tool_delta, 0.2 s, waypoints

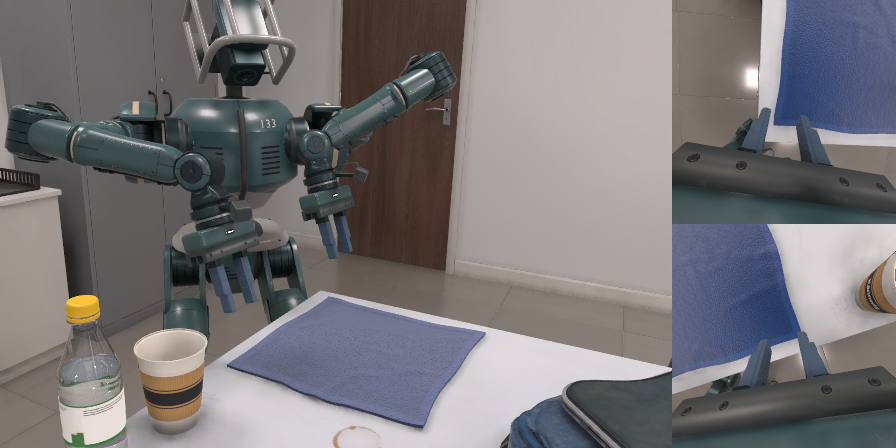R -143 340 795, 30 94 -19, -58 2 -82, 35. L 14 330 1031, 28 94 -18, -59 2 -80, 35. Camera 1196, 1 26 97, 100 -2 0

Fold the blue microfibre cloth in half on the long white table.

R494501527503507489500 L472511528502505488500
